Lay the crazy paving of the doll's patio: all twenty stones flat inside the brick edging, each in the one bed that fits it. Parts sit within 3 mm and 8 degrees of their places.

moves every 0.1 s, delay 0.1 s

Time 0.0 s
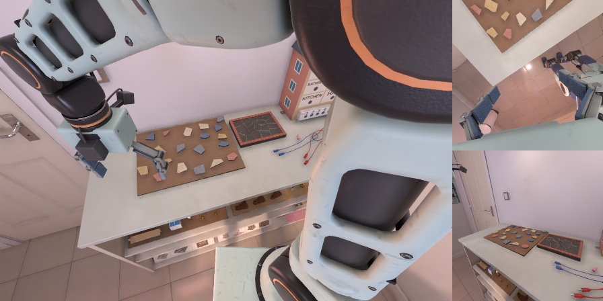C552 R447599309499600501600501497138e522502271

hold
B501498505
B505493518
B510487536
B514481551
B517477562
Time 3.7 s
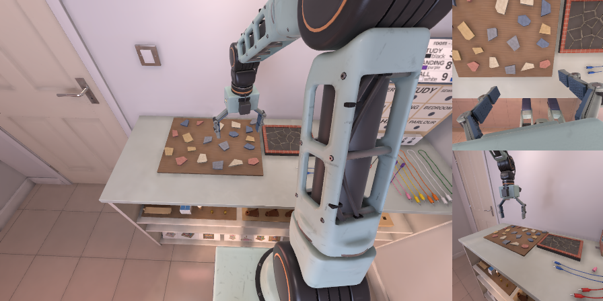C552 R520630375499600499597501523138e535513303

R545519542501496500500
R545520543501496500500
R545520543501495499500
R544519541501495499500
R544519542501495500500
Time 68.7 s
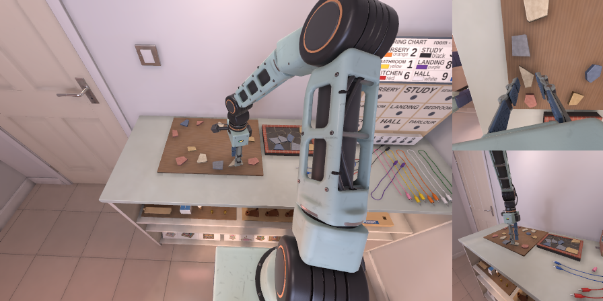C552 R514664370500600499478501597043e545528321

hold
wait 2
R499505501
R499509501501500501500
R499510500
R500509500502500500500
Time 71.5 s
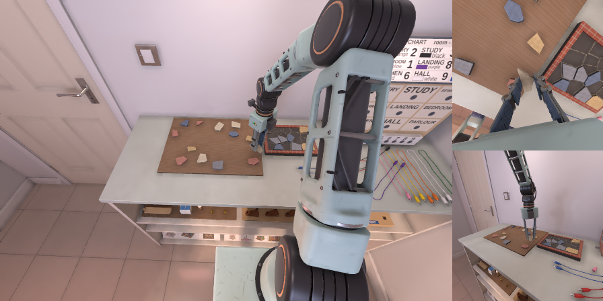C552 R542658386500600500583500555031e548529322

R537507520501544499500
R530508515501536499500
R522507512500527499500
R513504508500516499500
R506502503501507500500
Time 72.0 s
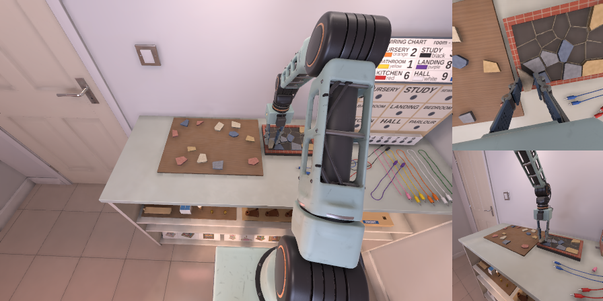C552 R556662393501600500600499500031e549535326

R502500500501502500500
R500500500
hold
hold
hold
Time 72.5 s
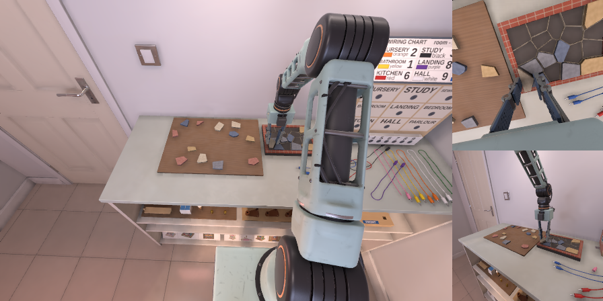C552 R557662394501600500600499497031e549535327

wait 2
R500502500
R500504500
R500505500
R500505500500500501500
hold
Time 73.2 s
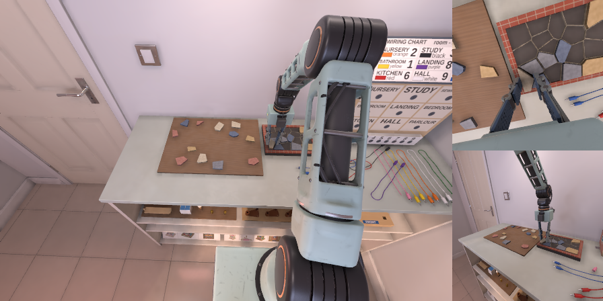C552 R557663394501600500600499497031e549536327

R500501500
hold
hold
R500500500500500500510
R500500500500500500506
hold
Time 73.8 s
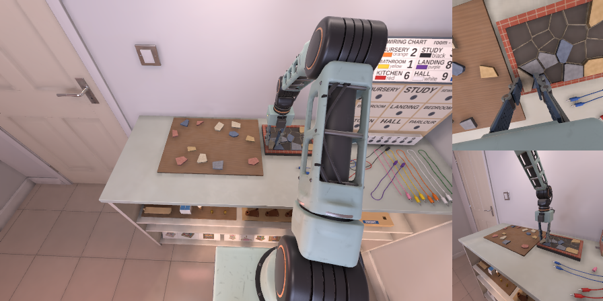C552 R557664394500600500600500497037e550537328

hold
R500498499
R498494498
R494491494
R488490488
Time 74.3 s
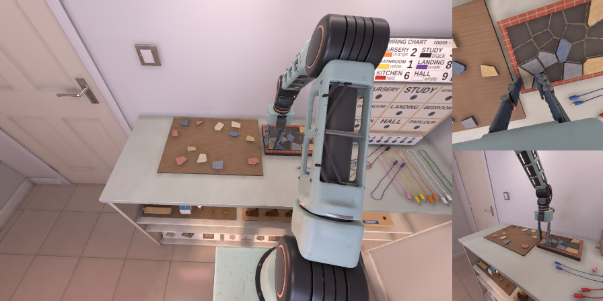C552 R556662393500600501600500497038e550536327

R480492480500500500522
R473496473
R470500470
R469505469500500500500
R472507471
